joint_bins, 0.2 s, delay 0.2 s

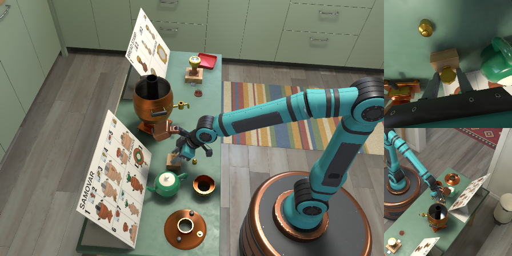R joints 2 -5 125 6 26 -10, 675 -7 52, 56 3 -83, -5 100 0, 39. Base. Camera 550 828 1194, 5 -66 -75, -99 -11 4

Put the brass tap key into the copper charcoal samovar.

128 128 128 128 128 128 63 128 128 128
